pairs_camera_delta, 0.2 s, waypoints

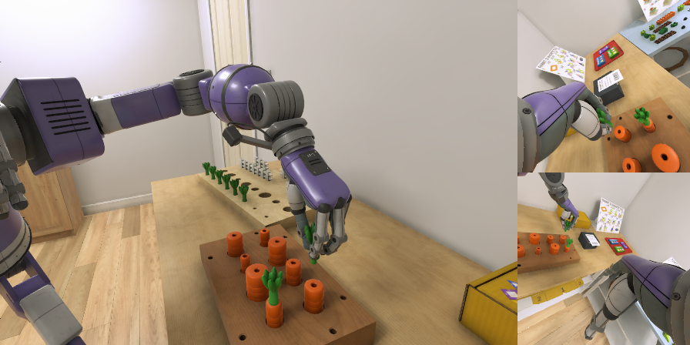R -309 23 321, 5 95 32, 84 13 -53, 96, tips 15 -12 123, 21 106 124, 4 106 125, -13 107 122. L 81 106 402, 6 94 33, -53 -25 81, 4, tips 15 -35 124, 24 -55 125, 6 -55 125, -10 -43 56. Base. Camera 391, -5 -94 -32

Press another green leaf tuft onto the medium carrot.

R: position x=+0 y=+0 z=+0 | L: position x=+2 y=+25 z=+8 rotation rx=+0.3 ry=+0.1 rz=-0.4 grip=-4 thumb thumb_x=+1 thumb_y=-9 thumb_z=-3 index index_x=-1 index_y=+5 index_z=-2 middle middle_x=+0 middle_y=+4 middle_z=-1 ring ring_x=+0 ring_y=+0 ring_z=+0 | base forward=+0 left=+0 turn_left=+0.0
